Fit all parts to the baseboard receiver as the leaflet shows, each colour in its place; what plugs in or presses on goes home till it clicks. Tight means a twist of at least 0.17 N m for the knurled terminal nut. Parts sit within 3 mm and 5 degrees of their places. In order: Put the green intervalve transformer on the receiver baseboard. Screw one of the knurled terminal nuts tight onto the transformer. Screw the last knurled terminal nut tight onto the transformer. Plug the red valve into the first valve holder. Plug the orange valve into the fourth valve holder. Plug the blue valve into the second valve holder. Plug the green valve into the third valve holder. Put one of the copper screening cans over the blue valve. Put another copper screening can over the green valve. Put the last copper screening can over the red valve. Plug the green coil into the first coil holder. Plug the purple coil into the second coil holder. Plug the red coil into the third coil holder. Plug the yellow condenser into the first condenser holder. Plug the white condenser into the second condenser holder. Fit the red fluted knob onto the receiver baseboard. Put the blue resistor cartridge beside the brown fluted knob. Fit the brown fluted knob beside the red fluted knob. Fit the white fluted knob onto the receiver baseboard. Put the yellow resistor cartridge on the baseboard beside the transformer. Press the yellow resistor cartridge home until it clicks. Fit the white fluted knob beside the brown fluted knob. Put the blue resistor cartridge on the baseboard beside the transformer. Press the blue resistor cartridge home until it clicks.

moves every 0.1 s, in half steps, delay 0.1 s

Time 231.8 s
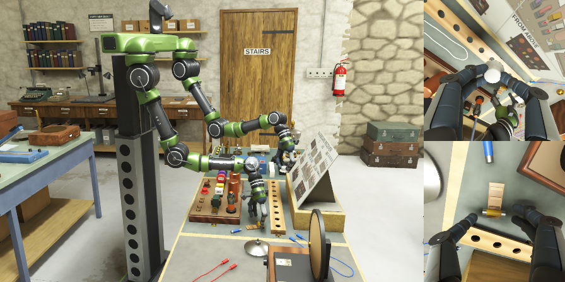C516 R549686576500600500463500593060t500461645i512538647m488538647e457619601 L586641618500600500552500414018t500517643i512481645m488482645e507607678

hold
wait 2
R499498499 L497498500
L496498499
hold
hold
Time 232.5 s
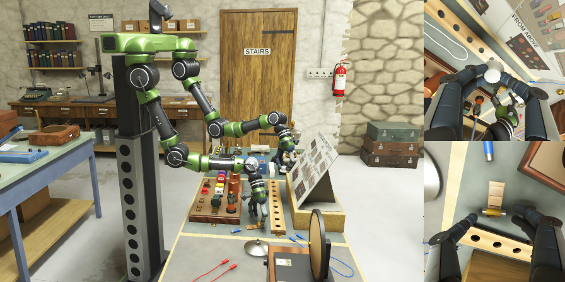C516 R550686576500600500463500593060t500461645i512538647m488538647e457619601 L586641617500600500551500414018t500517643i512481645m488482645e507607678

hold
R499512499
R499526499t500503500i500497500m500497500
R497534497t500504500
R497532500t500503500i500497500m500497500
R497522500t500510500i500490500m500490500
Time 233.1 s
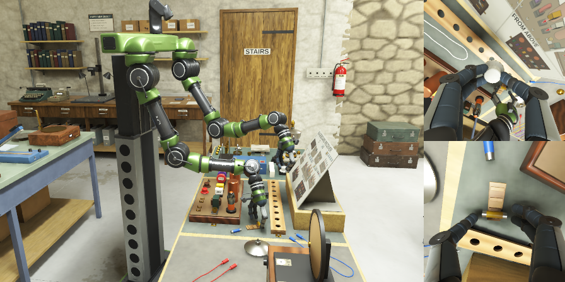C516 R550690575500600500463500593056t500463645i512536647m488536647e458618601 L586641617500600500551500414018t500517643i512481645m488482645e507607678

Rt500512500i500488500m500488500 Lt500477490i500523490
R499504501t500512500i500488500m500488500
Rt500502499i500500499m500498499
Rt500505498i500499499m500493498
Rt500510496i500497498m500489497
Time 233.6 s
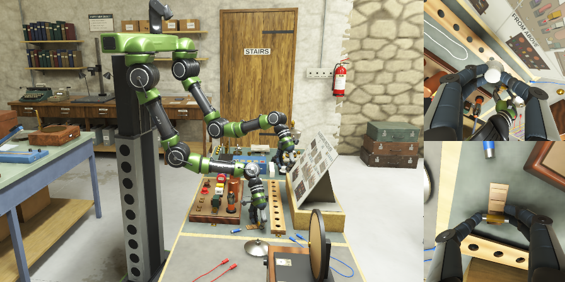C516 R550693575500600500463500593040t500471646i512525647m488531648e459618601 L586641617500600500551500414018t500517643i512482645m488482645e507607678

hold
R497496500t500513497i500493499m500486497
R497480500
R496454501t500511498m500485497
R494414503500502500500
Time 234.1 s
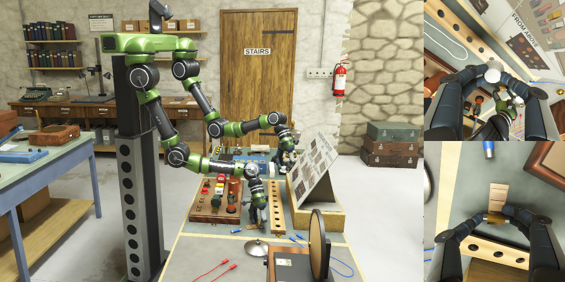C516 R550692575500600500463500593036t500473644i512520645m488532647e458618601 L586641617500600500551500414018t500517643i512482645m488482645e507607678

R486380506500504500500
R473358510500508500500
R456350516501510501500
R439352522501512501500
R420360527501512501500
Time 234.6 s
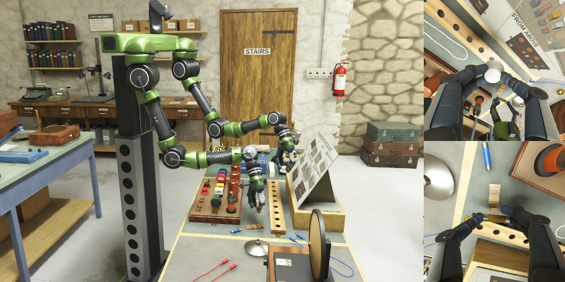C516 R547672576501600500466501594035t500473645i512519645m488532647e454620601 L586641617500600500551500414018t500517643i512482645m488482645e507607678

R401374534500512500500
R383392539500514503500
R367418546500514503500
R356444549500514503500
R348476552501514501500
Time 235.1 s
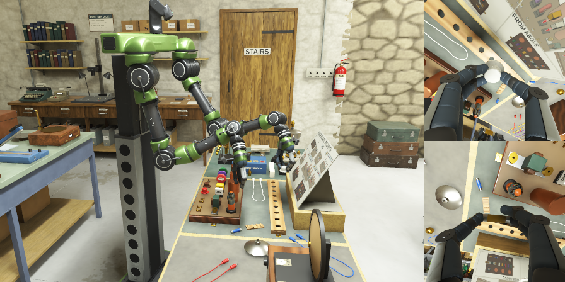C516 R527644583501600500475500597035t500473645i512519645m488532647e442623604 L586641617500600500551500414018t500517643i512482645m488482645e507607678

R345504552501514501500
R350538549500514503500m500483496
R362566546500514503500
R379596540500514503500
R398616534500512500500
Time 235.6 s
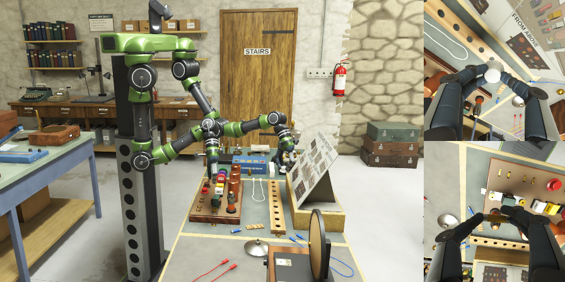C516 R497646594501600500485500599035t500473645i512519645m488532647e414624603 L586641617500600500551500414018t500517643i512482645m488482645e507607678

R421632526500510500500
R444638517500508500500
R465622510501506501500
R482596507
R490556504
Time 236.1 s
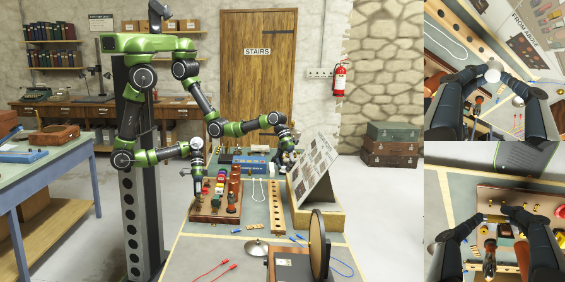C516 R481672599500600500492500600035t500473645i512519645m488532647e396620597 L586641617500600500551500414018t500517643i512482645m488482645e507607678

R497526503
hold
R499500501
hold
hold
hold
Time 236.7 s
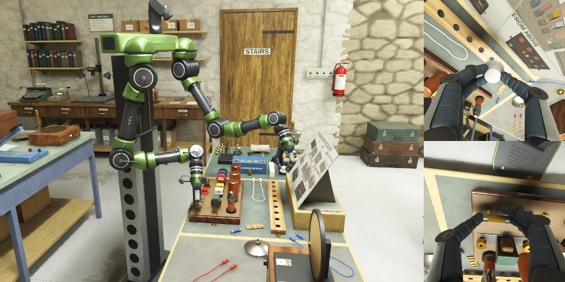C516 R480679599500600500493500600035t500473645i512519645m488532647e395620597 L586641617500600500551500414018t500517643i512482645m488482645e507607678

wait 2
R499514501503500500500
R497526500506498500500
R497526500506498500500
Rt500507499m500487497
Rt500502499m500496499
Rt500499500i500501500m500501500
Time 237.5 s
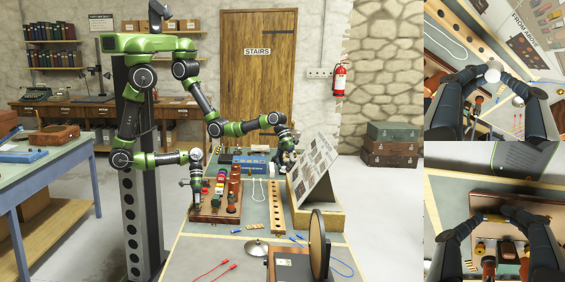C516 R480683599500600503492497600035t500473645i512519645m488532647e394619598 L586641617500600500551500414018t500517643i512482645m488482645e507607678

Rt500498500i500502500m500502500
R499500501t500497500i500504500m500503500
Rt500496500i500505500m500504500
R499496501t500494500i500511501m500505500
R499486501504500499500i500511502m500501500
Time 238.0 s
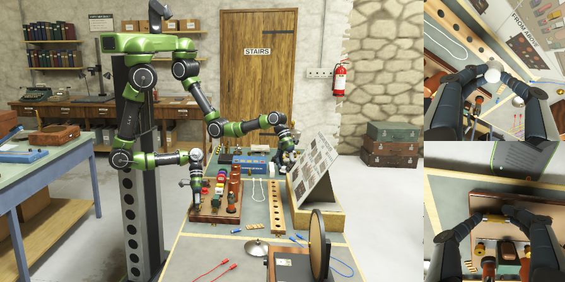C516 R480683599500600503492497600042t500470645i512522645m488535647e394619598 L586641617500600500551500414018t500517643i512482645m488482645e507607678

R499474501508500500500i500509502m500498500
R499470504i500505501m500496500
R500472511t500504500i500497500m500496499
R503480528m500494499
R506488542m500495500
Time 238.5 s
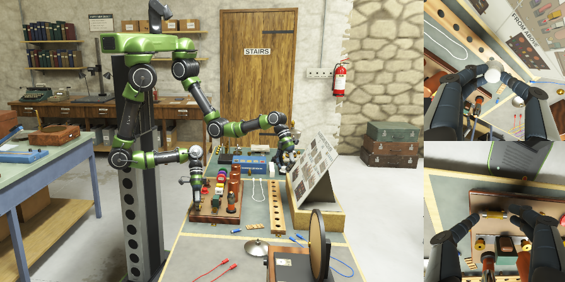C516 R480679600500600507492493599051t500466645i512532647m488535647e394619599 L586641617500600500551500414018t500517643i512482645m488482645e507607678

R506500542t500504500m500495500
R503508534t500501500m500499500
Rt500505499i500496499m500497499
Rt500501500i500498500m500498500
Rt500506499i500495499m500494499
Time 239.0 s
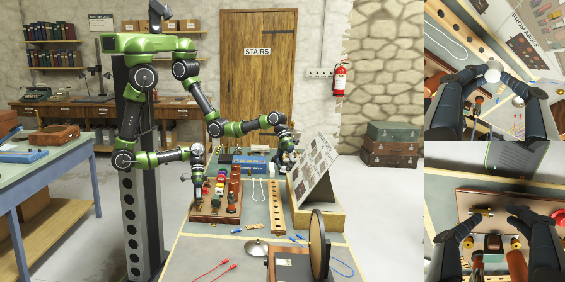C516 R481679607500600507492493599041t500471645i512528646m488529646e397620596 L586641617500600500551500414018t500517643i512482645m488482645e507607678

R499500501t500501500i500499500m500499500
Rt500499501i500502501
Ri500503501m500502501
Li500523489
R499502501
R499510501
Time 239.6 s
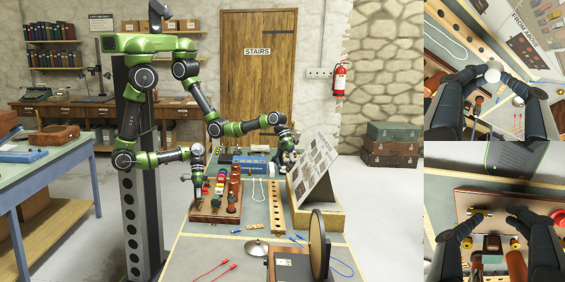C516 R481679607500600507492493599038t500472646i512527647m488528647e397620596 L586641617500600500551500414018t500517643i512482645m488482645e507607678

R499520501
R499528501
R497536503
R497536503t500498501
Rt500497502
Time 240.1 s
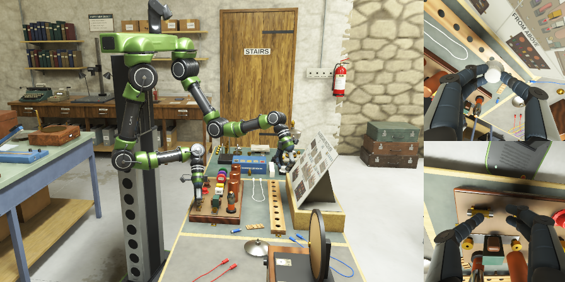C516 R481680606501600505492495600037t500473644i512527647m488528647e398620596 L585641617500600500551500414018t500517643i512482645m488482645e507607678

Rt500496504
R497532506
Rt500494505
hold
R497518506t500493505
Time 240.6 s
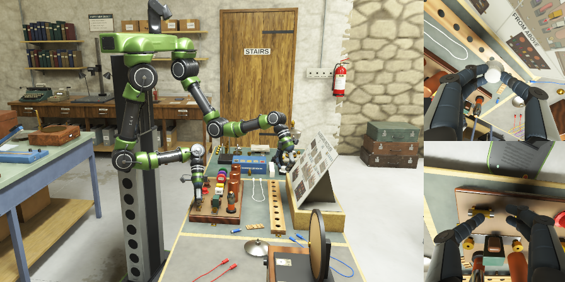C516 R481680606501600503492497600036t500474643i512527647m488528647e398620595 L585641617500600500551500414018t500517643i512482645m488482645e507607678

R497490506t500493505
R501468493508500503500t500482504i500509500m500509500
R511452472507506501500t500479502i500511500m500510500
R524444436506518500500t500487500
R539446401501534499500t500499498i500505500
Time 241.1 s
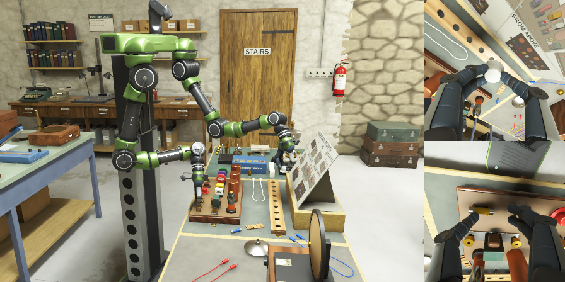C516 R482677605500600505493494600056t500460648i512533647m488533647e398621597 L586641617500600500552500414018t500517643i512482645m488482645e507607678

R553456372499548499500t500505498
R561466353496560499500t500505498
R566474343494570500500t500503499
R567480338494576500500
R568486337494578500500
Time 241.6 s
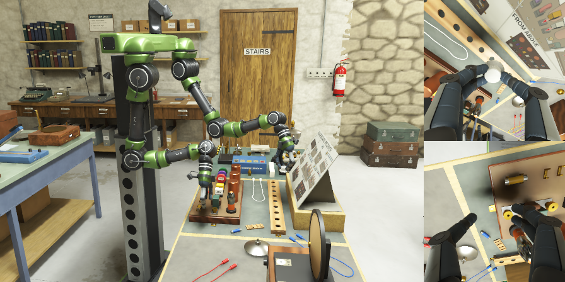C516 R493668580502600506526494596060t500460646i512538647m488537647e411624606 L586641617500600500551500414018t500517643i512482645m488482645e507607678

R567488338492578497500
R567492338489574494500
R567494338489568492500
R566500340490564493500
R566504343493560496500
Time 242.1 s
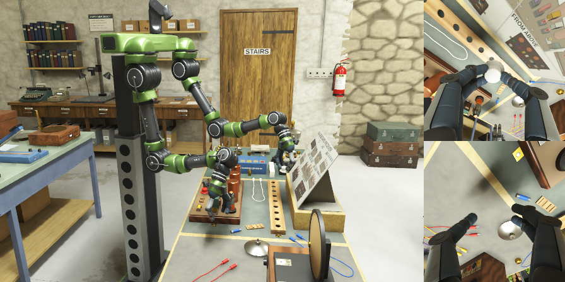C516 R507666547506600499571496570060t500461646i512538647m488538647e439623597 L586641617500600500551500414018t500517643i512482645m488482645e507607678

R560510360499552501500
R549516385504540507500
R534516423507526510500
R517510460504514507500
hold
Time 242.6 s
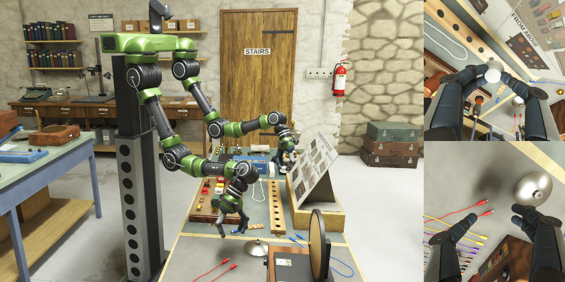C516 R518669519503600498591498542060t500461646i512538647m488538647e461613578 L586641617500600500551500414018t500517643i512482645m488482645e507607678

hold
hold
R497498503500500500500
B499501501
B493505508
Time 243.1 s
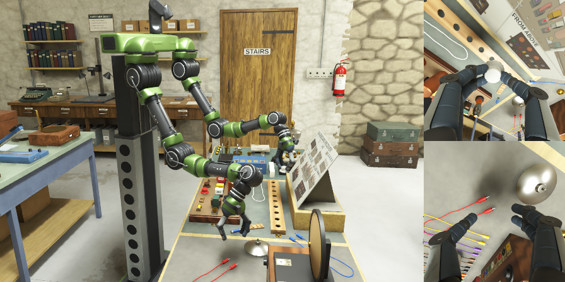C516 R519669517502600498592499540060t500461646i512538647m488538647e464611576 L586641617500600500551500414018t500517643i512482645m488482645e507607678

B481513520
B467521533
B457527542
B452530547
B453530546
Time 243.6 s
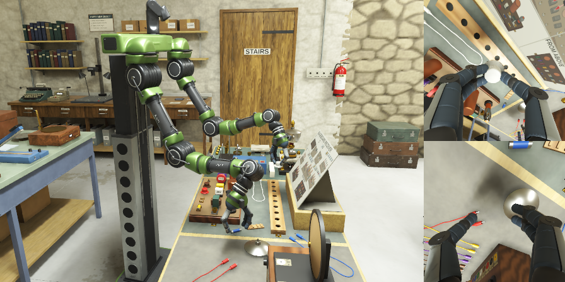C516 R523670536502600499588499547060t500461646i512538647m488538647e461612591 L581641642500600501559501419018t500517644i512482645m488482645e496608697

B460525540
L506504489500500500500 B471518530
B485509516
hold
hold
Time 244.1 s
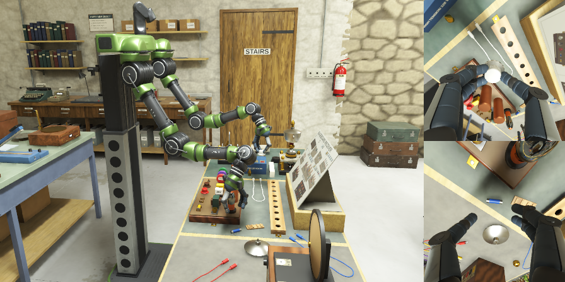C516 R523669568502600498581499558060t500461646i512538647m488538647e458611613 L567641680500600499568499427018t500517644i512482645m488482645e477607722

hold
hold
hold
hold
hold
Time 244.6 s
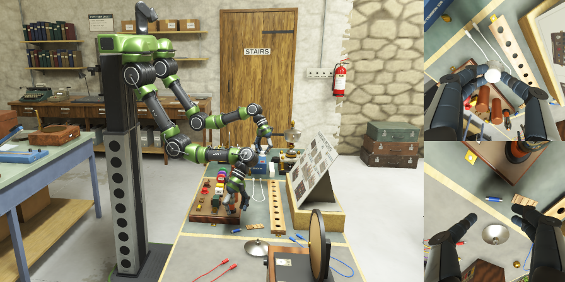C516 R524670566502600499581499558060t500461646i512538647m488538647e457611612 L568641678500600500568500427018t500517644i512482645m488482645e477608722

hold
hold
hold
hold
hold
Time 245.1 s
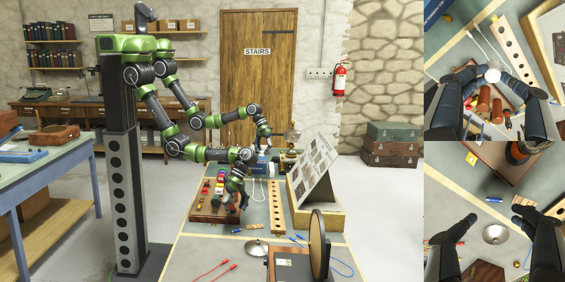C516 R524670567502600499581499558060t500461646i512538647m488538647e457611612 L568641678500600500568500427018t500517644i512482645m488482645e477607722

R496534504501502501500 L467494504
R499572504 L438494506500502500500
R499600504501502504500 L397498505500504500500
R499596504501502501500 L369504505500506500500
R497566503 L349512508501508501500
